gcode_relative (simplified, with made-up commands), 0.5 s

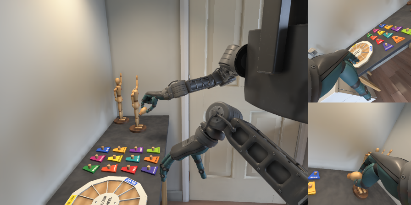R 376 -520 188, 45 -26 -85, 48 -74 47, 13, tips 15 28 124, 15 66 125, 6 45 62, -10 43 56. L 390 0 135, -1 -3 -100, -90 43 -1, 96, tips 15 12 123, 21 -106 124, 4 -106 125, -13 -107 122. Camera 607 481 524, -26 -92 -28, -96 28 -5

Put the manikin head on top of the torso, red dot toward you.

T1 G91 G1 X-2.7 Y-31.6 Z41.7 A-9.2 B9.6 C15.2 S0.0
